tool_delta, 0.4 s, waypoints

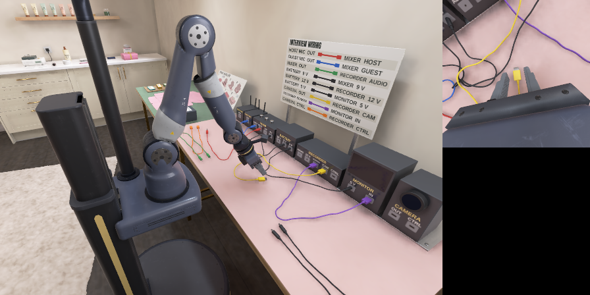R 160 544 748, 55 83 12, 20 1 -98, 35. Base. Camera 1429, -1 51 86, 100 1 0

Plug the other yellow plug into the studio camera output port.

R470494539488500518500 B500500500
